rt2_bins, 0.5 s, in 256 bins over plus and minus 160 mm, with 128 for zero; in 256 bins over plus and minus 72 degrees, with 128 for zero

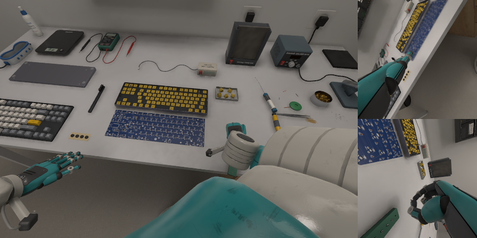R 165 -308 49, -13 -33 -94, 77 -63 12, 0, tips 11 25 72, 12 34 73, 5 29 48, -6 27 42, -14 26 38. L 307 116 113, -8 9 -99, -60 79 12, 20, tips 37 -68 49, 18 -95 64, 3 -101 68, -11 -95 64, -26 -79 58. Head -38 56. Camera 96 -44 476, 44 -34 -83, -61 -79 0

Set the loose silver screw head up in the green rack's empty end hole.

0 108 123 128 113 151 147 255 128 128 128 128 128 128 128 128 128 128 128 128 128 128 128 128 128 128 128 128 128 175 128 128 128 128 128 128 128 128 128 128 128 128 128 128 128 128 128
